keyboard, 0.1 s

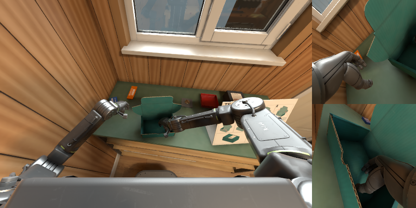R 51 703 308, 3 100 -5, -62 6 78, 39, tips 12 14 104, 18 65 106, 3 65 106, -10 65 102, -23 67 92. L -185 564 349, 1 100 1, -20 2 -98, 39, tips 12 -13 104, 18 -65 106, 4 -65 105, -11 -66 102, -23 -67 91. Base. Head 0 54. Camera 720, 0 81 59, 100 0 0

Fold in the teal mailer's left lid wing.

R> z5 middle 0 1 0 L> d9 f6 w4 k1 q1
